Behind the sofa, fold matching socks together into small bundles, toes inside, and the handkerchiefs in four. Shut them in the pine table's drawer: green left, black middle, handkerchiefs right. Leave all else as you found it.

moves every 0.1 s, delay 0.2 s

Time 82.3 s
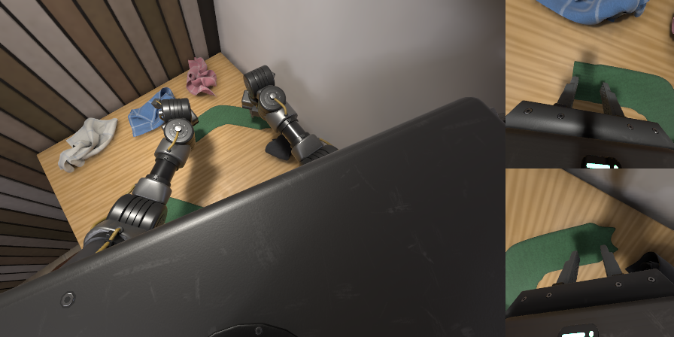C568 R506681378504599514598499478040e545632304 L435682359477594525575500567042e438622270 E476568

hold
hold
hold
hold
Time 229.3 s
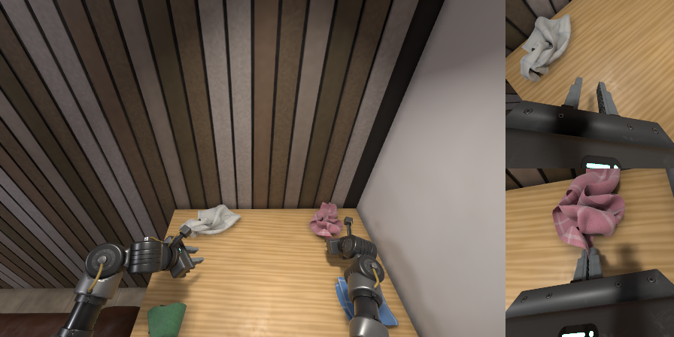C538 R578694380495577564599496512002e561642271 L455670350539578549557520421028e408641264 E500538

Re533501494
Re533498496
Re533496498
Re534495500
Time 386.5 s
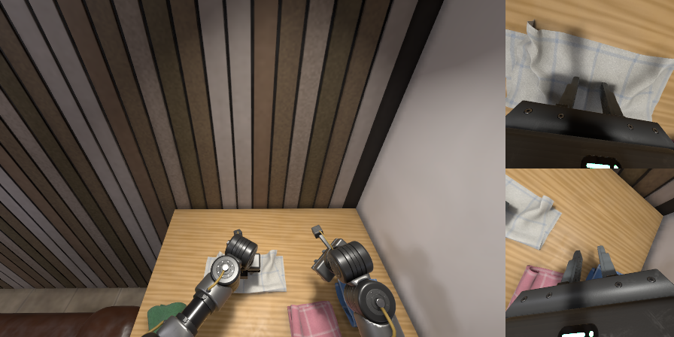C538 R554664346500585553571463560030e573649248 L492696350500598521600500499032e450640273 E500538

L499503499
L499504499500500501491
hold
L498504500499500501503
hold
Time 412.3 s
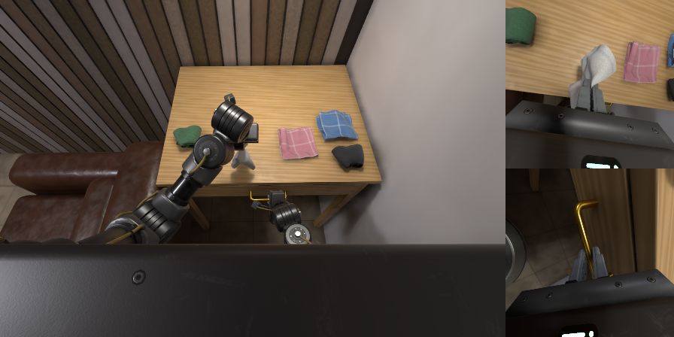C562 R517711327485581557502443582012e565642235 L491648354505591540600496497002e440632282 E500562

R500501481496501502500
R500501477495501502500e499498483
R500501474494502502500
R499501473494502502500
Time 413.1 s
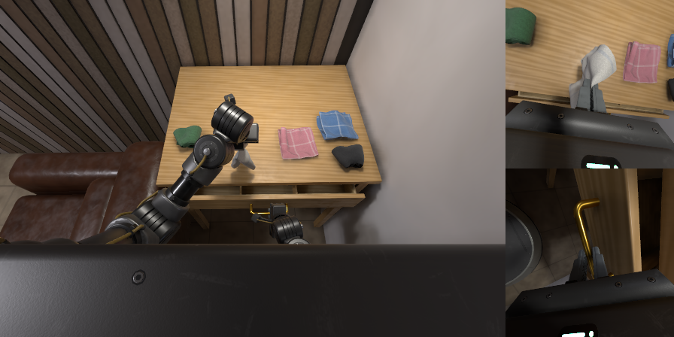C562 R517711312486586548502451587012e566641224 L491648354505591541600495497002e440632282 E500562

R499502471494501503500
R498502471493501502500
R498502472493502502500
R498502473494502502500
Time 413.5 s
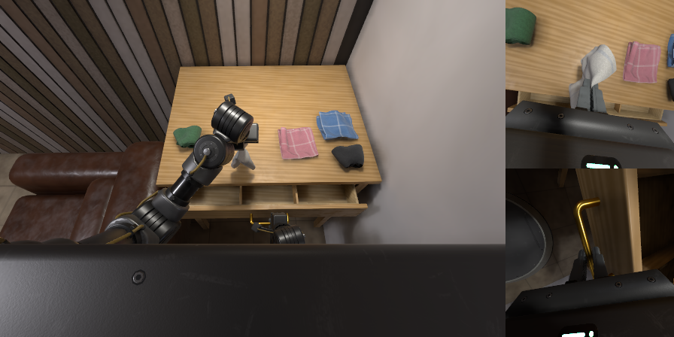C562 R517712302485589543502457590012e568640219 L491648354505591541600496497002e440632282 E500562

R498502473494502502500
R498502475494502502500
R498502478495502502500
R497502482496502502500
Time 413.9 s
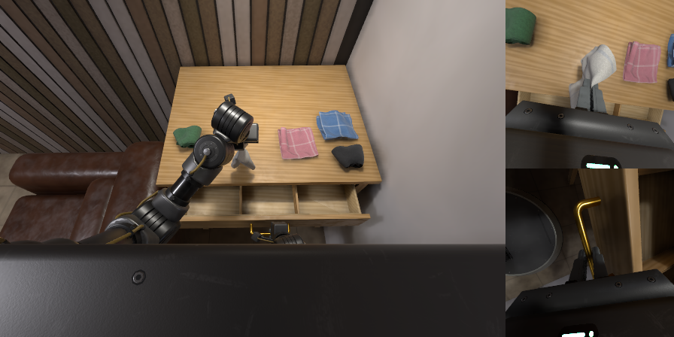C562 R518712292486592537502463593012e569638213 L491648354505591541600496497002e440632282 E500562

R497502488
R497502493
hold
R497502497
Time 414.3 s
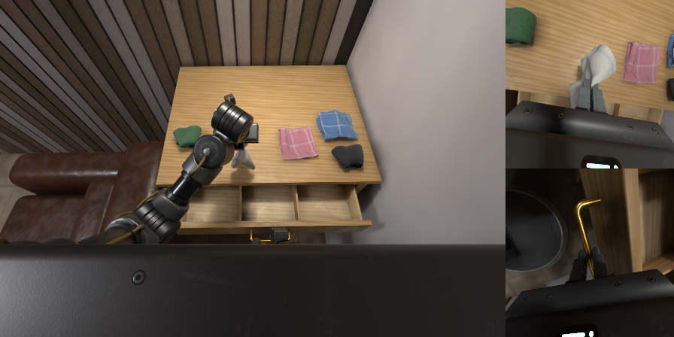C562 R517712288486593535502465594012e569638211 L491648354505591541600496497002e440632282 E500562

hold
R497502496498501502500
R497502494
R497502491497502502500
R497502490497502502500
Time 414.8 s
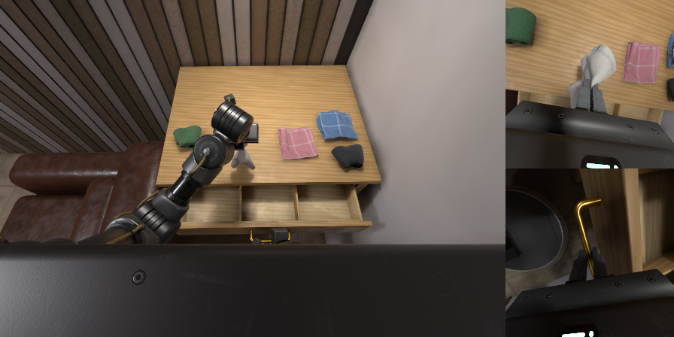C562 R518712287486593535501465594012e570638211 L491648354505591541600496497002e440632282 E500562

R497502490
R497502490497502503500
R497502490
R497501490497502502500
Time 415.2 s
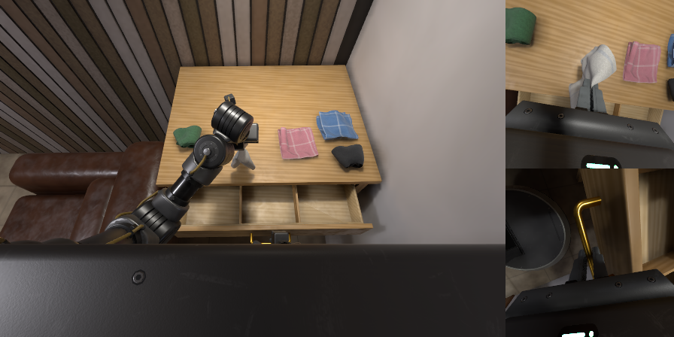C562 R518712285486593533502467594012e570637210 L491648354505591541600496497002e440632282 E500562

R497501490
R497501491497502502500
R497501491
R497501490497501502500e495498492
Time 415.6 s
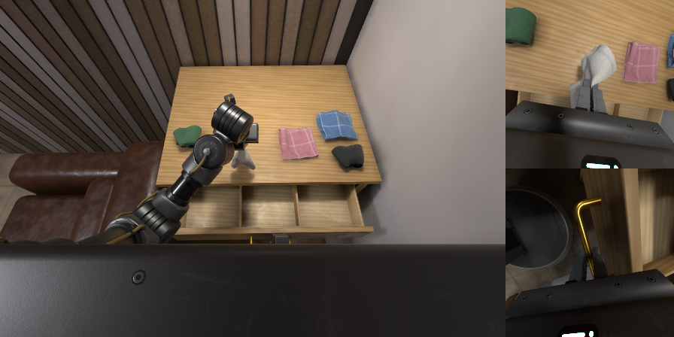C562 R518712282486594531502469595012e570637208 L491648354505591541600496497002e440632282 E500562

R497501490497501502500
R497501490497502502500
R497501491
R497501491497502502500
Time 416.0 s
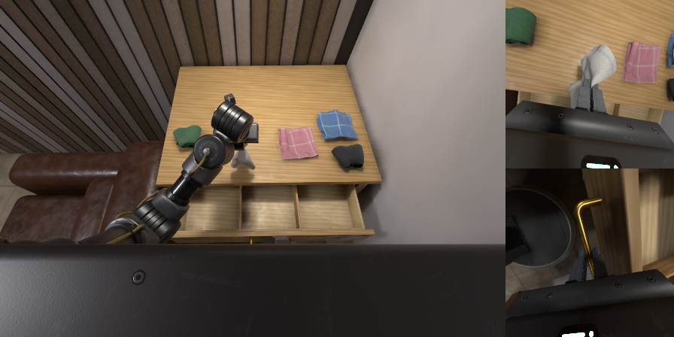C562 R518711279485595529501471596012e570636206 L491647354505591541600496497002e440632282 E500562

R497501491
R497501490497502502500
R497501490
R497501490497502502500
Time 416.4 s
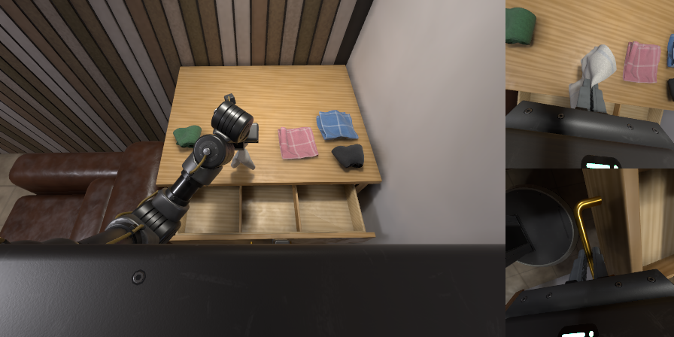C562 R518711277486595527501473596012e570636205 L491647354505591541600496497002e440632282 E500562

R497501490
R497500490497502502500
R497500490
R497500490497502502500
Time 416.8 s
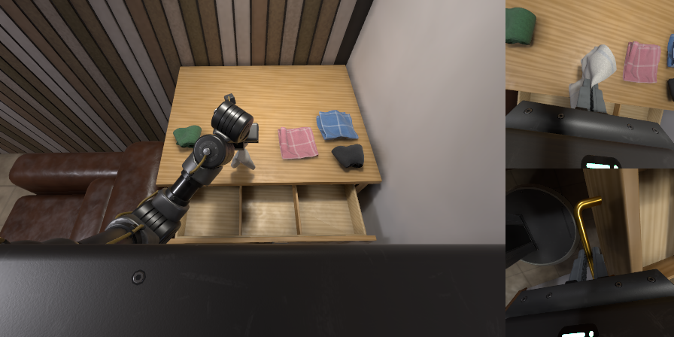C562 R518711274486596526501474597012e571635204 L491647354505591541600496497002e440632282 E500562

R497500490
R497500491497502502500
R497500491
R497500491
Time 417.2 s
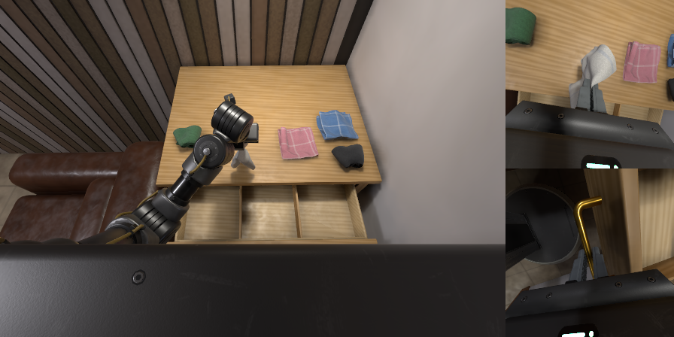C562 R518711271486596524502476597012e571635203 L491647354505591541600496497002e440632282 E500562

R497500490498502502500
R497500490497502502500
R497500490
R497500491497502502500
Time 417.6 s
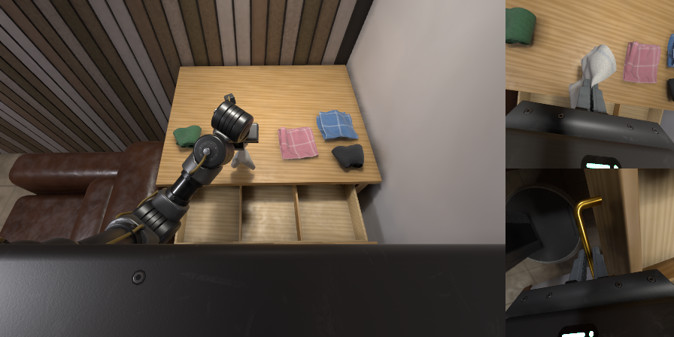C562 R518711269486596522502478597012e571634201 L491647354505591541600496497002e440632282 E500562

R497500491
R497500491497502502500
R497500490
R497500490497502502500
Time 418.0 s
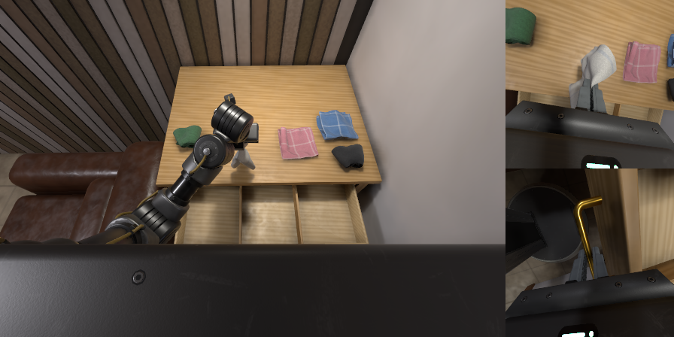C562 R518711266486597521501479598012e572633200 L491647354505591541600496497002e440632282 E500562

R497500490
R497500491497502502500
R497500491
R497500492
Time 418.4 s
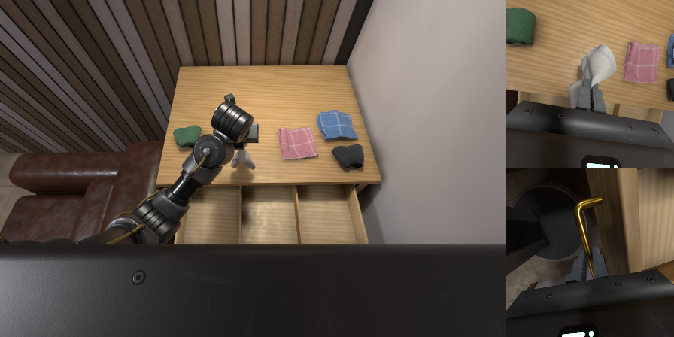C562 R518711264485597519501481598012e572633199 L491647354505591541600496497002e440632282 E500562

hold
hold
hold
hold
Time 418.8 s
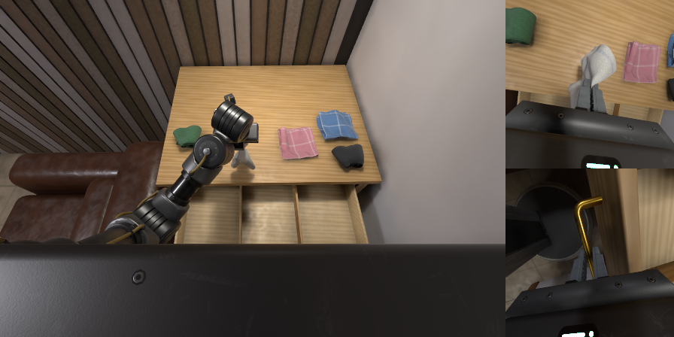C562 R518711262485597518501482598012e572633198 L491647354505591541600496497002e440632282 E500562

R497500494498502502500
R497500492
R497500490497502502500
R497499491
R497499491497502501500
R497499491
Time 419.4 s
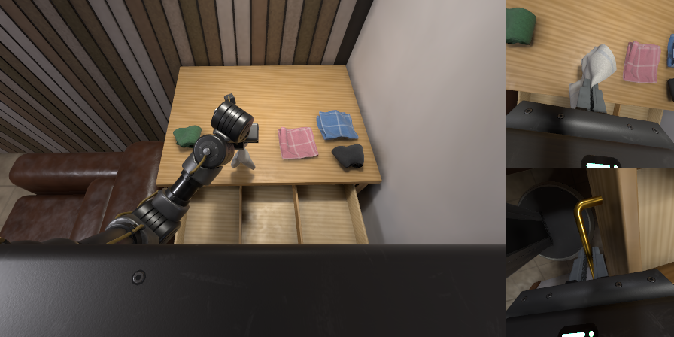C562 R518711260485598516501484599012e573632197 L491647354505591541600496497002e440632282 E500562

R497499491498502502500
R497499490498502502500
R497499490497502502500
R497499490
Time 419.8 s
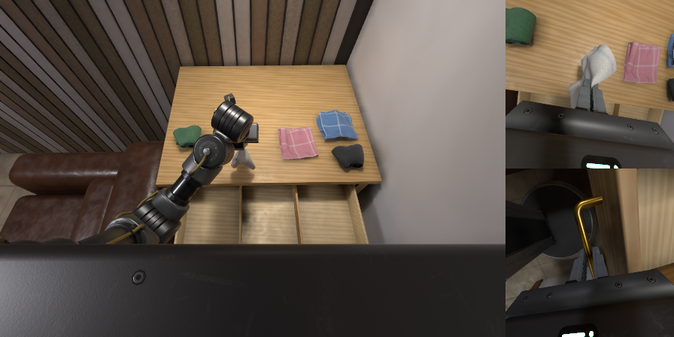C562 R518711257485598515501485599012e573631196 L491647354505591540600496497002e440632282 E500562

R497499491
R497499491497503502500
R497499491
R497499491
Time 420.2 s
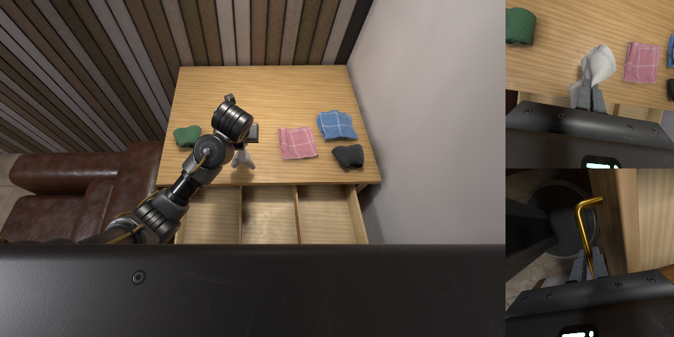C562 R518711255485598513501487599012e573631195 L491647354505591541600496497002e440632282 E500562

R497499491498502501500
R496499491497502501500
R496499491
R496499491498502502500e495495490
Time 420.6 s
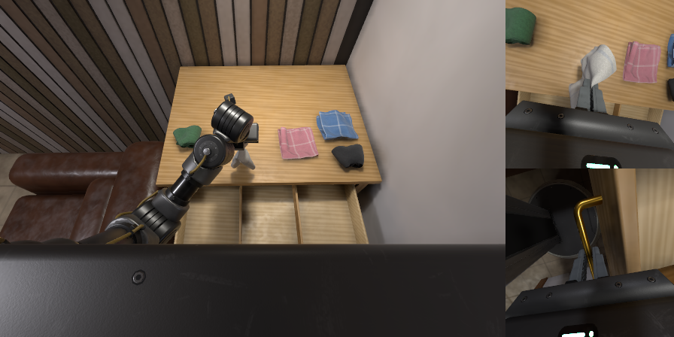C562 R518711252486598511501489599012e573630194 L491647354505591541600496497002e440632282 E500562

R496499491498502502500
R496499491
hold
hold
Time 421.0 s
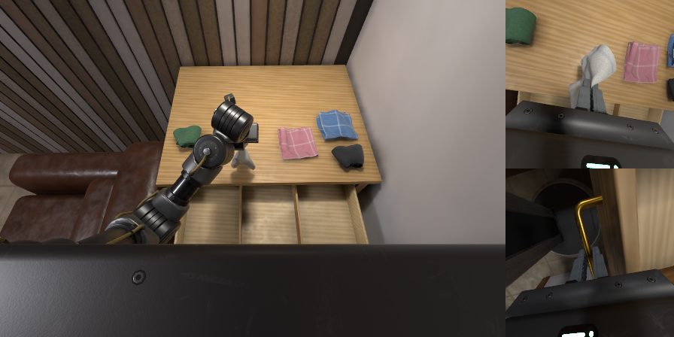C562 R518711250486598510501490600012e573629192 L491647354505591541600496497002e440632282 E500562

hold
R500500500500500500500
hold
hold
hold
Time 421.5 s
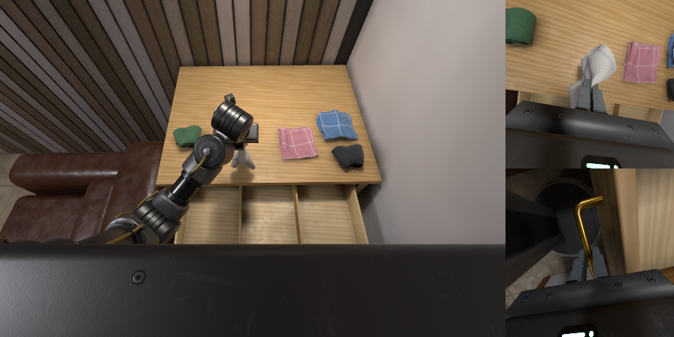C562 R518711249486599509499490600012e574629193 L491647354505591541600496497002e440632282 E500562

R500500500500500500500
hold
hold
hold
hold
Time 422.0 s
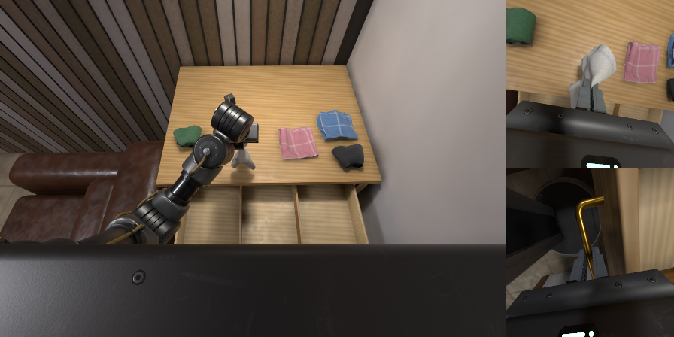C562 R518711249485599509498490600012e574630193 L491647354505591541600496497002e440632282 E500562

R500500500500501500514
hold
hold
hold
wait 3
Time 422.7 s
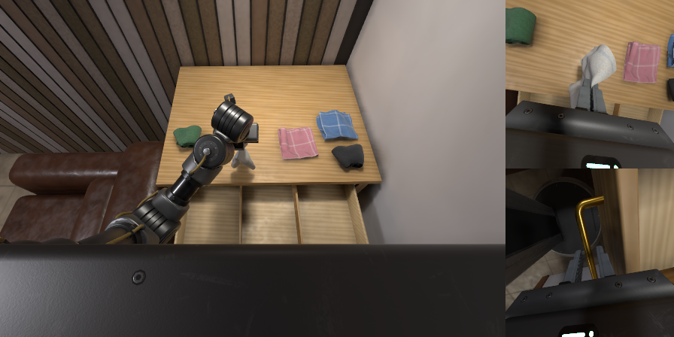C562 R518711249486599509499490600026e574629193 L491647354505591541600496497002e440632282 E500562

hold
R498495498499502503500 L501500499502502501500
R497489496498504507500 L502500499505504502500
R499484496498504509500 L504499498507506504500
R501480496499503509503 L505499497509509505500
R504479497499503507500 L506500496509510505500
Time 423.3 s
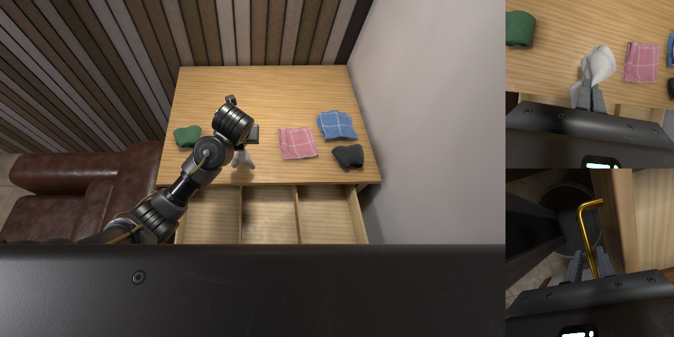C562 R517709248480598508503492600026e574626188 L492647354505590544600498494002e437632283 E500562

R505479498499503505500 L506501496508511506500
R505479500501503503500 L507500496506511507500
R506480501503504501500 L507500496505512507500
R507480503505505499500 L507500496505512508500
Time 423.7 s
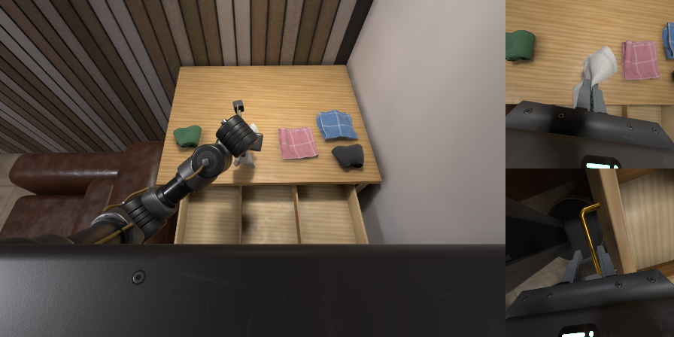C562 R519700248472596508508494599029e576622182 L494647353504584554598508480002e430630286 E500562

R509481505508506497500 L507501496505512508500
R510482506510506496500 L507500497504511508500
R512484507511507496500 L507500496503512508500
R514487508511508496500 L507500496503512509500
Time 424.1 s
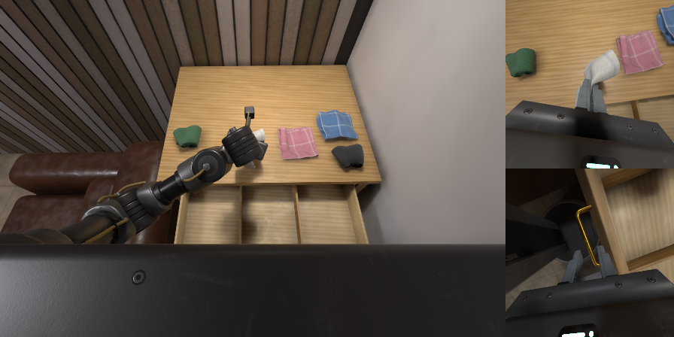C562 R523691249475595520516483597029e575618177 L498648351504580560591522464002e427627290 E500562

R516490510510509496503 L508500496502512509500
R518492513509509496500 L508500496502511509500
R520494515508509496500 L508500496501511509500
R522495518508510497500 L507500496501511509500
